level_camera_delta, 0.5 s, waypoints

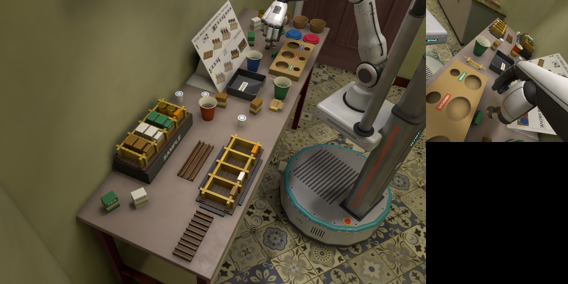R 338 1069 1661, 0 100 -1, -51 0 -86, 49, tips 21 31 177, 34 101 178, 9 101 178, -14 58 94, -30 56 85. Base. Camera 1188, 1 75 67, 100 -1 0

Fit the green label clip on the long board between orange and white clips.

R500500500500500500501t500500500i500500500m500500500r500500500l500500500 B521468501
